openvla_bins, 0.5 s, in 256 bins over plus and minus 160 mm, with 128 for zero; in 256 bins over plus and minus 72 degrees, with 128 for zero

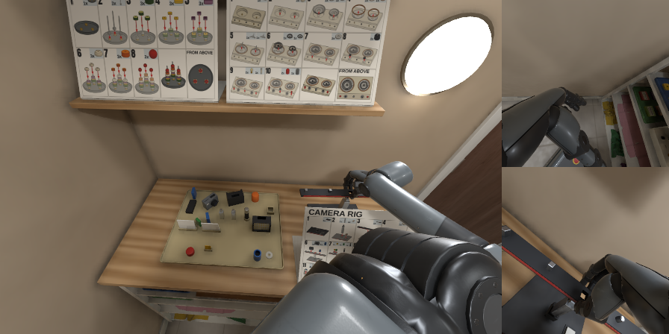R 397 98 758, 1 74 68, 1 -68 74, 28, tips 17 24 123, 25 68 125, 6 68 124, -14 43 56. L -358 777 525, 41 -1 91, 81 -46 -37, 96, tips 17 13 122, 29 -106 123, 6 -107 125, -18 -107 121. Base. Head -40 42. Camera 1654, 0 -74 -67

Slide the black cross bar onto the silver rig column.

127 134 132 127 127 128 34 128 128 128 128 128 128 128 128 128 128 128 128 128 128 128 128 128 128 255 128 128 128 128 128 128 128 128 128 128 128 128 128 128 128 128 128
